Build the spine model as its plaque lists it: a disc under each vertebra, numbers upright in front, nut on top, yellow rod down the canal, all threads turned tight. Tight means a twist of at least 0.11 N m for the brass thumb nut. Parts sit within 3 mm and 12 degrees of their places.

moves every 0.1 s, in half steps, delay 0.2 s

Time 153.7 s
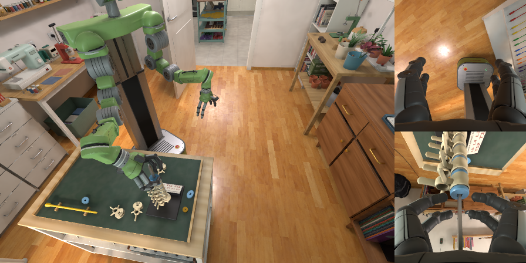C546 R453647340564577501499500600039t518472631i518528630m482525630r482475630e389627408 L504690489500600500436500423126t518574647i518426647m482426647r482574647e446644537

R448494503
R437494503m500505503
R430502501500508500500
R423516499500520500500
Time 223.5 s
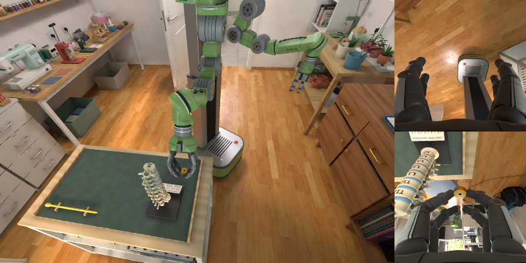C546 R475630335497589455600500493019t518482647i518518647m482512645r482487645e497608429 L650653495500600500437500422126t518574647i518426647m482426647r482574647e592607543

R435442499499438498500t500505498i500491497m500498499r500502499
R433450504499438498500t500506498i500490496m500497499r500503499
R431460511500440500500t500507498i500490496m500496499r500504499 L500498504
R435468514498444501500i500489496m500496499r500504499
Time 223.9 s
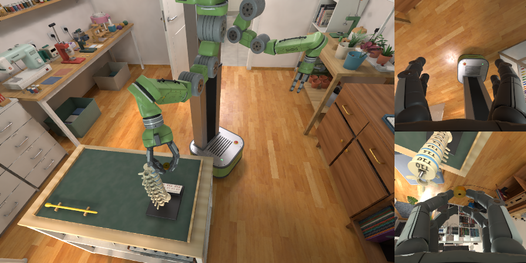C546 R462618333519589459592499539019t518482647i518517647m482510644r482489644e482594422 L650653495500600500437500422126t518574647i518426647m482426647r482574647e592607543

R452476514498456501500t500508497m500497499
R470482511500472500500
R488490507500488500500t500507498i500492497m500501500r500499500
R498494505t500504498i500495498m500504501r500496501
